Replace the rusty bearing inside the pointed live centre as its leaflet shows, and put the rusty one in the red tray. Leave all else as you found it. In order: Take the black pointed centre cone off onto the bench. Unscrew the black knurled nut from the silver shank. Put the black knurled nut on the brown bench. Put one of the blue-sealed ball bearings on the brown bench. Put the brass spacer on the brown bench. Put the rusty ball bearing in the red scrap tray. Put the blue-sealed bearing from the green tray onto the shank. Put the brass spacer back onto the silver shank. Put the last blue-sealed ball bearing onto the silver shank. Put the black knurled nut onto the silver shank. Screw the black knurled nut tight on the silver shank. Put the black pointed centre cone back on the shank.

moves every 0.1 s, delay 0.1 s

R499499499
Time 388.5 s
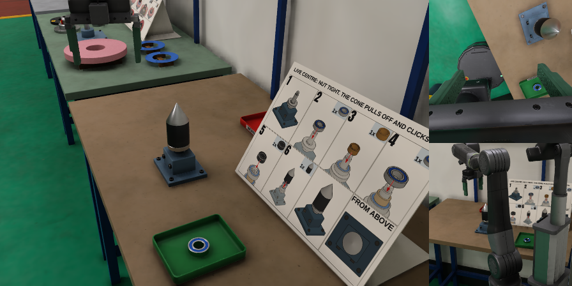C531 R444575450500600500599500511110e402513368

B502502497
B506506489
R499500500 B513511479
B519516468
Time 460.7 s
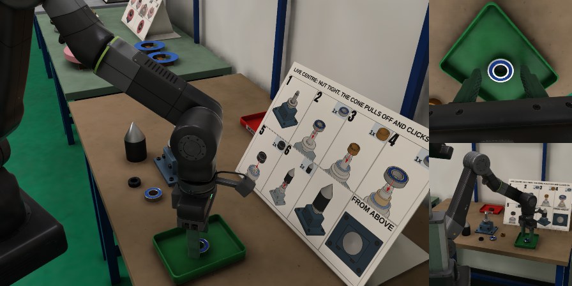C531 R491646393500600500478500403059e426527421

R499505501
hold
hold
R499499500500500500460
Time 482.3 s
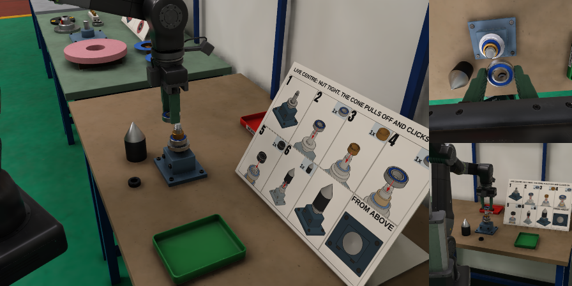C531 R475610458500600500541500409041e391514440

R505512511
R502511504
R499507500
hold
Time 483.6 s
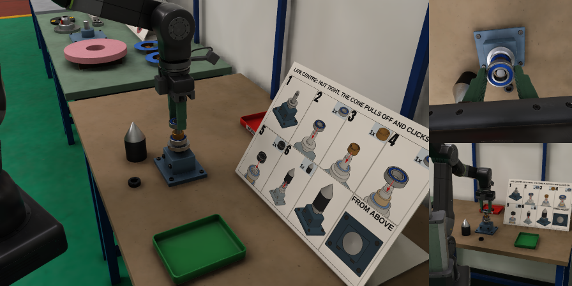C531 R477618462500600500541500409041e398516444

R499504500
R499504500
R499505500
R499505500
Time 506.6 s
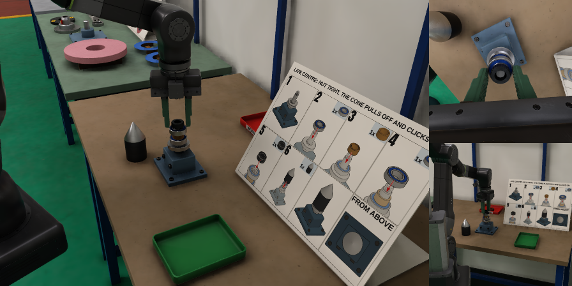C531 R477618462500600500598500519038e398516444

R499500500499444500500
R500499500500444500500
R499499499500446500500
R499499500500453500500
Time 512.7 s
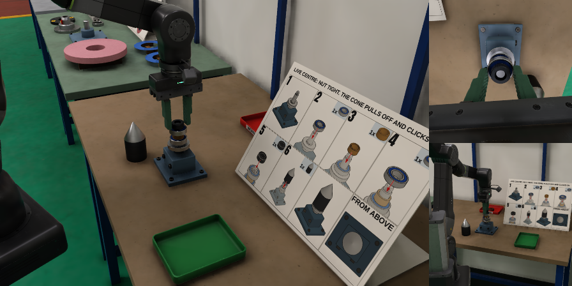C531 R477619462500600500418500443038e398516444

R499499500500444500500
R499499500500444500500
R499499500500443500500
R499500500500443500500
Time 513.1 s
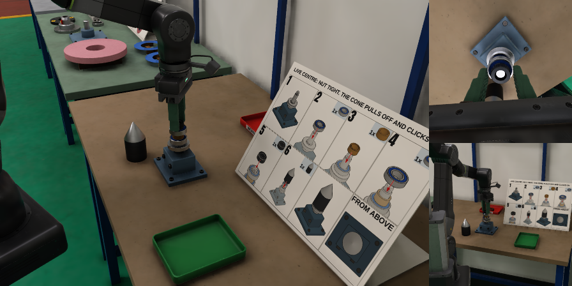C531 R477619462500600500488500401038e398516444

R499500500500444500500
R499499499500444500500
R499499499500444500500
R499499500500444500500
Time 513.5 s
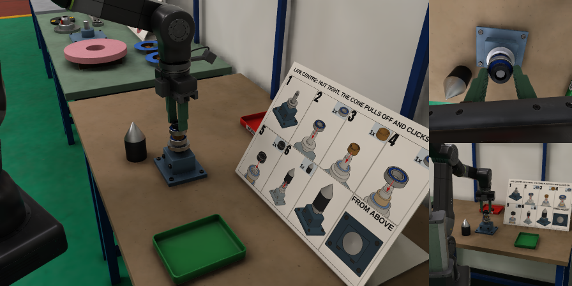C531 R477618462500600500566500424038e398516444

R499500500500444500500
R500500500500444499500
R500499500500444499500
R499499500500443500500
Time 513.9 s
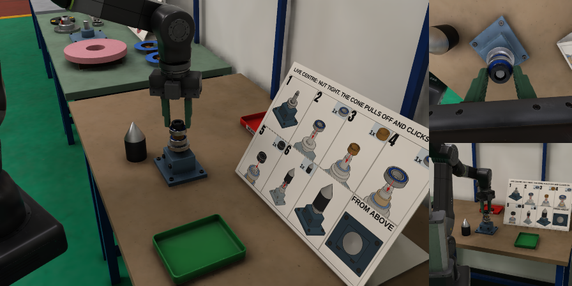C531 R477619462500600500600500498038e398516444

R499499500500443500500
R499500500500444500500
R499500500500444500500
R499500500500447500500
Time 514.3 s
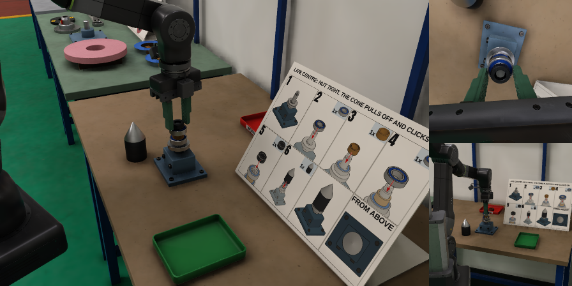C531 R477619462500600500569500573038e398516444

R499499500500454499500
R499499500500465499500
R499499500500482500500
hold
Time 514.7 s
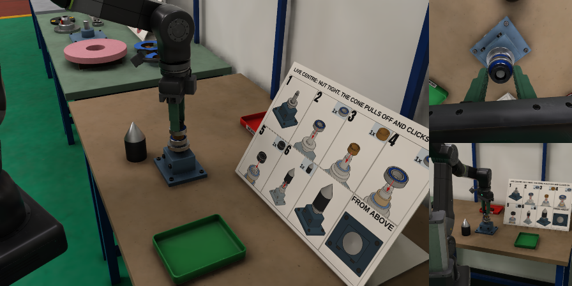C531 R477618462500600500515500599038e398516444

hold
R499499500500500500462
hold
hold
R499500500
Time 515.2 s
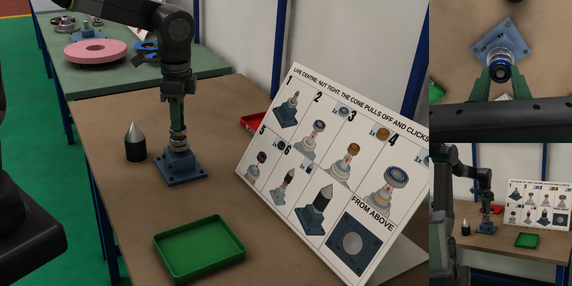C531 R477618462500600500513500599029e398516444

hold
hold
R499500500500506500500
R499500500500521500500
R499500500500535500500
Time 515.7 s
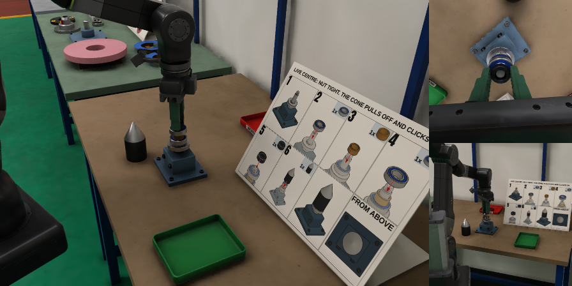C531 R477618462500600500521500598029e398516444

R499500500500547500500
R499500500500554500500
R499500500500556500500
R499500500500556500500
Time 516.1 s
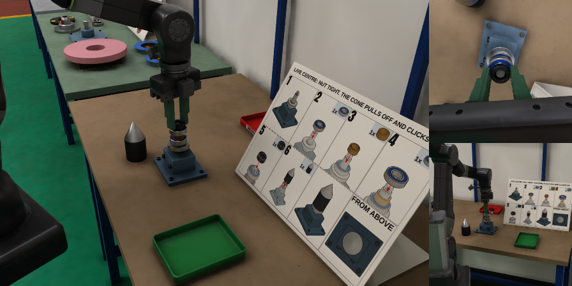C531 R477618462500600500580500561029e398516444

R499500500500556500500
R499500500500556500500
R499500500500556500500
R499500500500556500500
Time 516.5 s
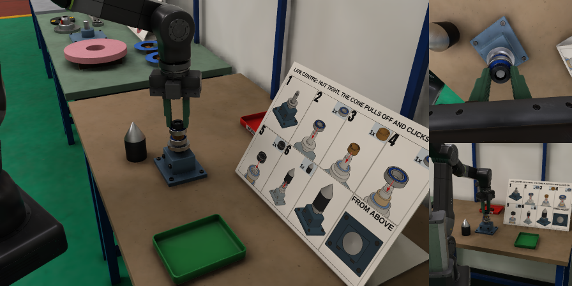C531 R477619462500600500598500482029e398516444

R499500500500557500500
R499500500500557500500
R499500500500556500500
R499500500500556500500
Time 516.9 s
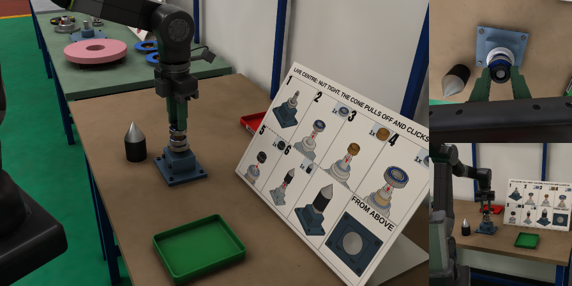C531 R477619462500600500552500415029e398516444

R499500500500556500500
R499500500500556500500
R499500500500557500500
R499500500500557500500
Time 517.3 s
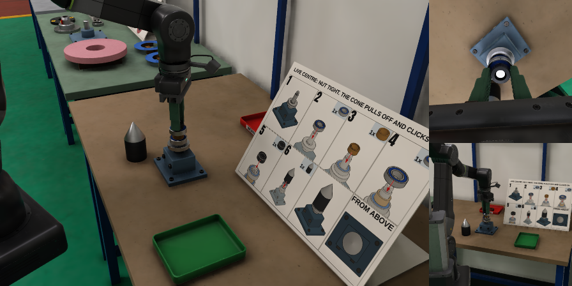C531 R477619462500600500472500404029e398516444

R499500500500556500500
R499500500500556500500
R499500500500556500500
R499500500500557500500
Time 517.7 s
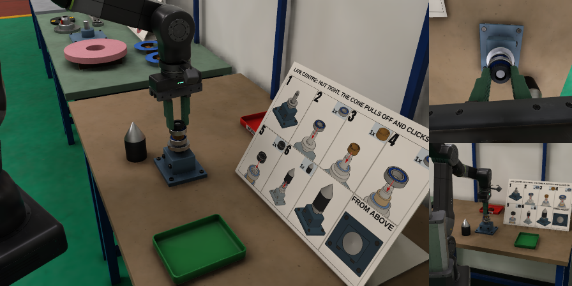C531 R477619462500600500410500456029e398516444

R499500500500557500500
R499500500500553500500
R499500500500546500500
R499500500500535500500
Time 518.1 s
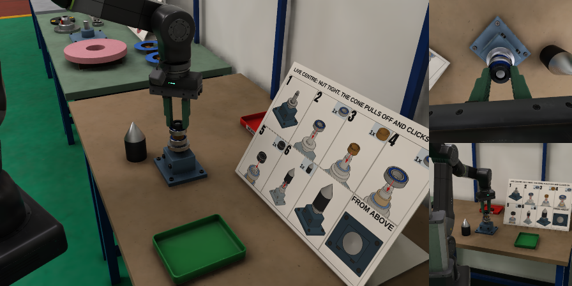C531 R477619462500600500406500534029e398516444

R499500500500518500500
hold
hold
R499500500500500500515
R499500500500500500509
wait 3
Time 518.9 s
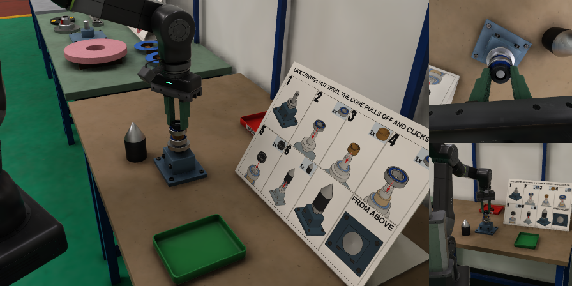C531 R477619462500600500417500555029e398516444

hold
hold
hold
R499499500500499499500
R499499500500488499500
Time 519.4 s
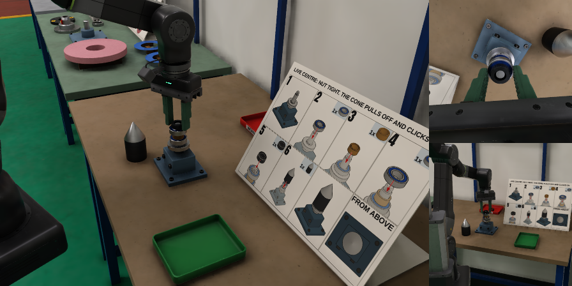C531 R477619462500600500417500555038e398516444

R499499500500472500500
R499500500500458500500
R499500500500449500500
R499499499500445500500
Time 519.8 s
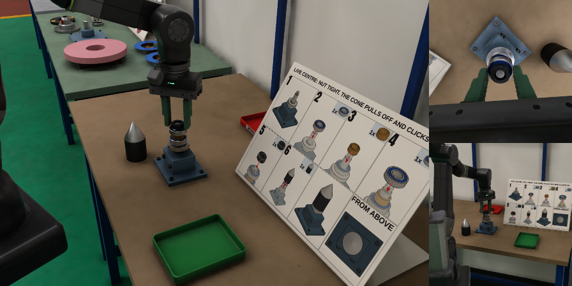C531 R477619462500600500402500521038e398516444

R499499499500444500500
R499500500500444500500
R499500500500444500500
R500500500499444500500
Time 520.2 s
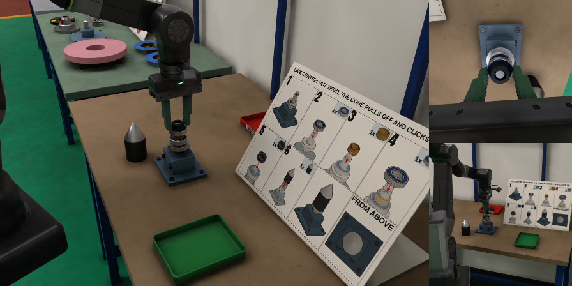C531 R477619462500600500418500443038e398516444

R500499500499443500500
R499499500500443500500
R499499500500444500500
R499499500500444500500
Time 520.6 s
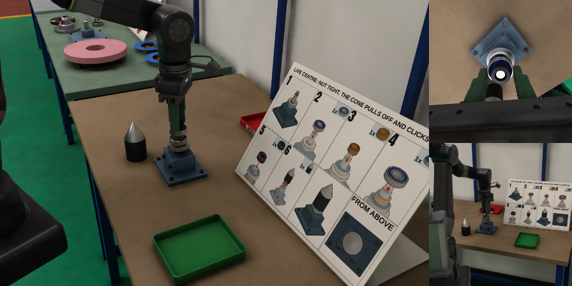C531 R477619462500600500488500401038e398516444

R499500500500444500500
R499500500500444500500
R499500500500444500500
R499499500500444500500
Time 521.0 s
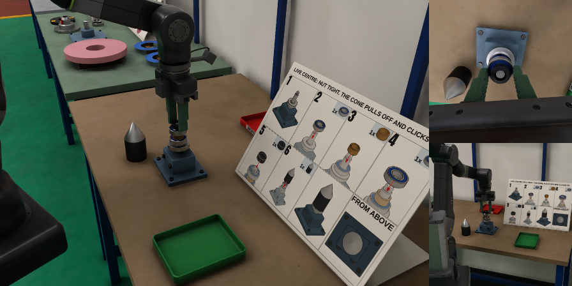C531 R477619462500600500565500424038e398516444

R499499500500444500500
R499499500500443499500
R499500500500443499500
R499499500499444500500
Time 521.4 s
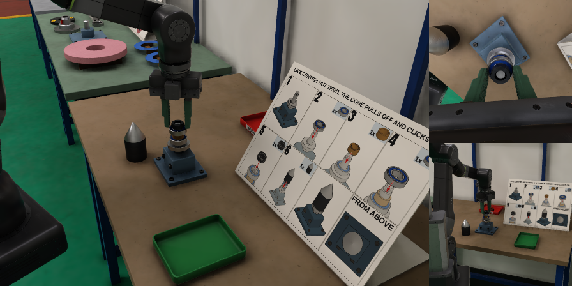C531 R477619462500600500600500498038e398516444

R499499500499444500500
R500500500500444500500
R499500499500444500500
R499499500500450500500
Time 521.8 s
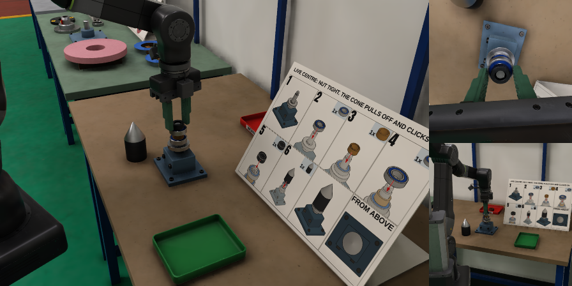C531 R477619462500600500569500573038e398516444

R499499500500458500500
R499499500500474500500
R499500500500490500500
hold
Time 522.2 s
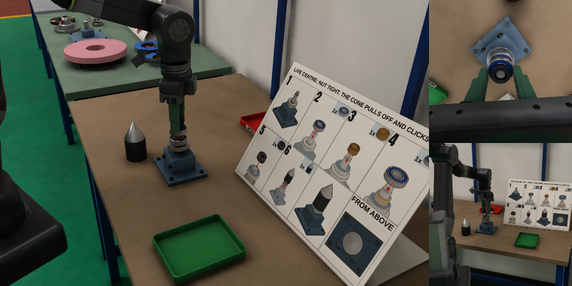C531 R477619462500600500515500599038e398516444

R499500500500500500462
hold
hold
hold
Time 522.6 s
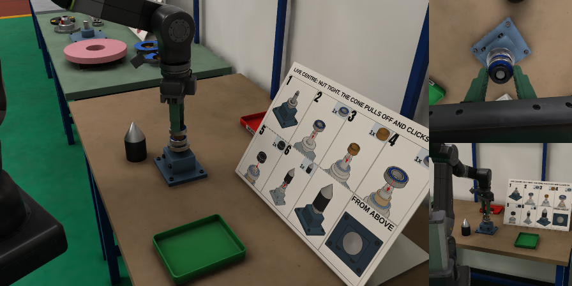C531 R477619462500600500514501599034e398516444

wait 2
R500499500500501499500
R500499500500513499500
R500499500500528500500
R499499500500540500500
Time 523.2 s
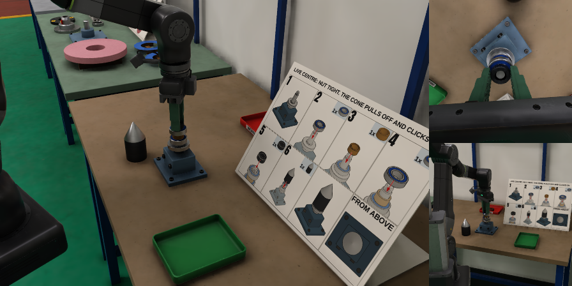C531 R477619462500600500521500598028e398516444

R499499500500547499500
R499499500500550499500
R499499500500551500500
R499499500501552500500
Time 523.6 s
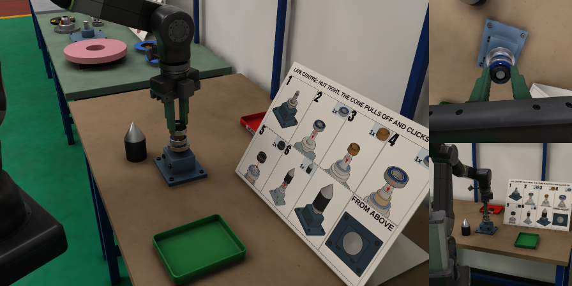C531 R477619462500600499576500565028e398516444

R499499500501552500500
R499499499500551500500
R499499499500551500500
R499499500500551500500
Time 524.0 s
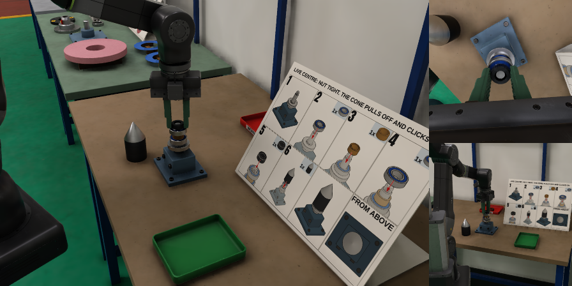C531 R477619462500600500600500494028e398516444

R499499500500551500500
R499499500500551500500
R499499500500552500500
R499499500500552500500
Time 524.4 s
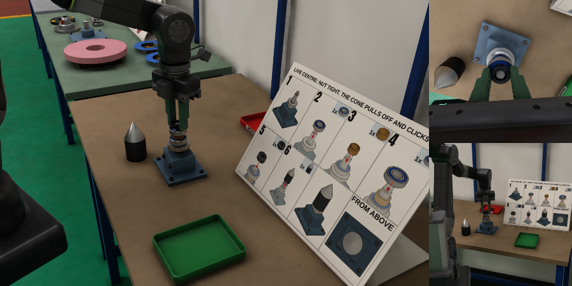C531 R477619462500600500568500427028e398516444

R499499500500551500500
R499499500500551500500
R499499500500551500500
R499499500500551500500
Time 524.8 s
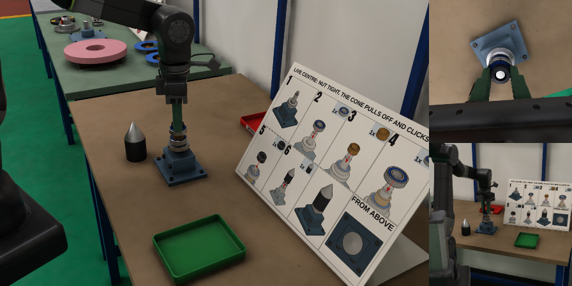C531 R477619462500600500498500400028e398516444

R499499500500551500500
R499499500500552500500
R499499500500551500500
R499499500500548500500
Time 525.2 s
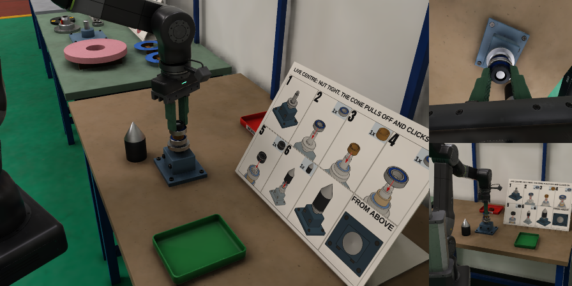C531 R477619462500600500430500429028e398516444

R499499500500543500500
R499499500500536500500
R499499500500531499500
R499499500500526499500
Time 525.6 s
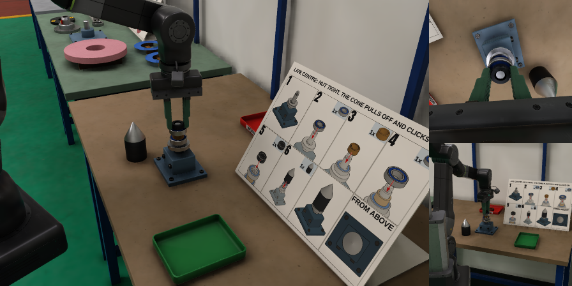C531 R477619462500600500401500484028e398516444

R499499500500523500500
R499499500500520500500
R499499500500519500500
R499499500500513500500
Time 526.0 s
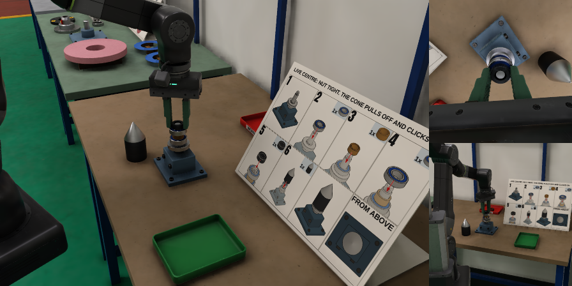C531 R477619462500600500401500517029e398516444

hold
hold
R499499499500501500516
hold
hold
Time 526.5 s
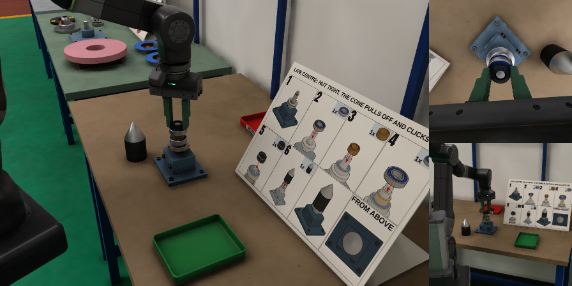C531 R477619462500600500404500528029e398516444

hold
hold
hold
hold
R499493500
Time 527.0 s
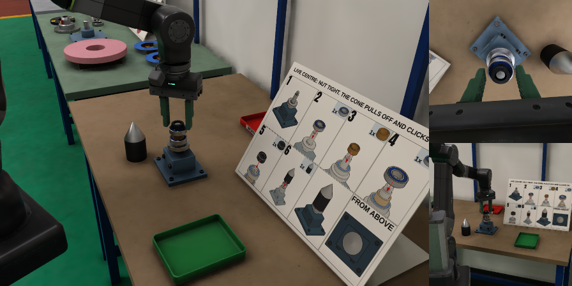C531 R477619462500600500404500528045e398516444

R499485501500499500531
R493479503500487500500
R486477507500472500500
R480481510500459500500
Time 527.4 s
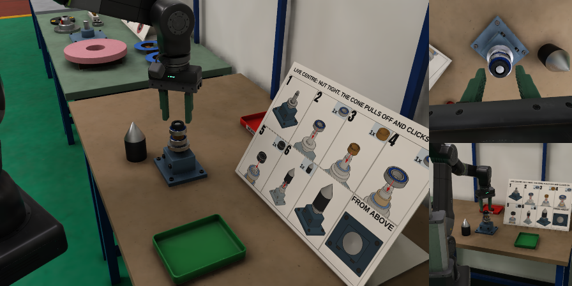C531 R476614463500600500402500521045e395515443

R477489511500451500500
R476495511500448500500
R476498512500447500500
R476501512500446500500
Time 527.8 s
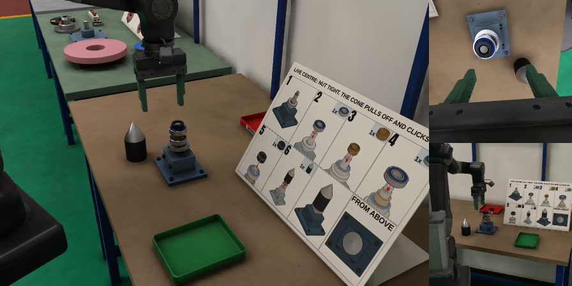C531 R467608467500600500411500455076e386513441

R476503512500447500500
R476506512500447501500
R476509512500447501500
R477514512500449500500
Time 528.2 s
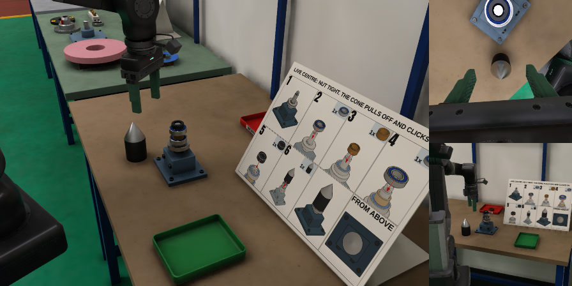C531 R457610472500600500470500405076e380512439

R479518511500453500500
R485519507500466500500
R492518504500482500500
R496512501500493500500
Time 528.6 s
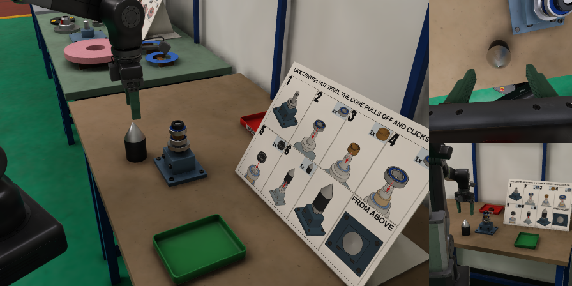C531 R448617476501600500535499406076e378512438

R498505500
hold
hold
R500508500
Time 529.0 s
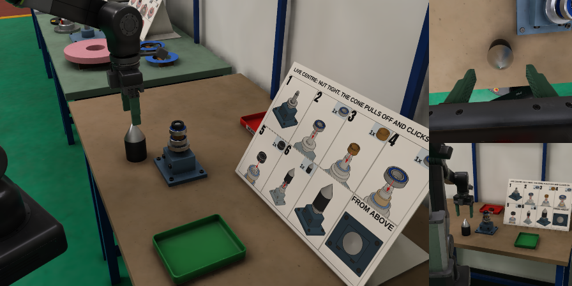C531 R448620477501600500541499409076e379512439

R501518500
R501528500
R500533500
R499534500
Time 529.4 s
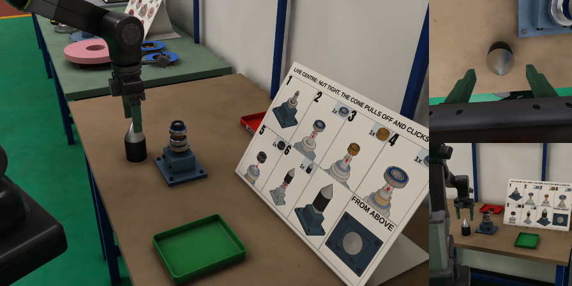C531 R448627477500600500541499409076e383513443

R499532500501499500500
R499525500
R500517500500500500500
R499508499
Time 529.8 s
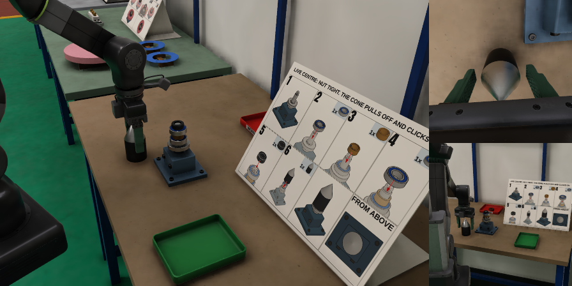C531 R448641477500600500541500409076e391515449

hold
R500500500
R500500500500500500460
R500500500500500500460
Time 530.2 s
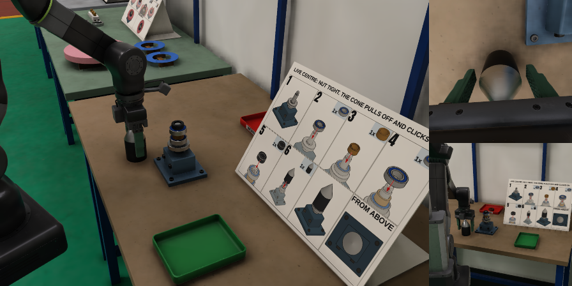C531 R448643477500600500541500409076e392515451

R499499500500500500460
R499499500500500500460
R499499500500500500490
R499499500500500500490
R499499500500500500490
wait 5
R499491500
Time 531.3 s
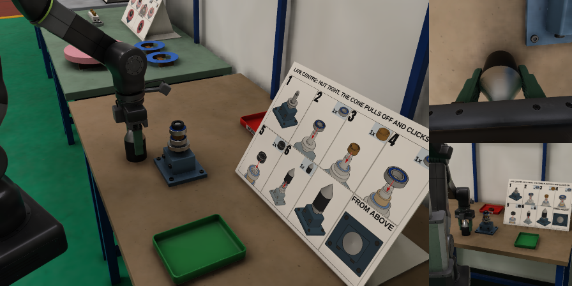C531 R448643477500600500541500409054e392515451

R500482500
R501471499
R501461498
R506453496
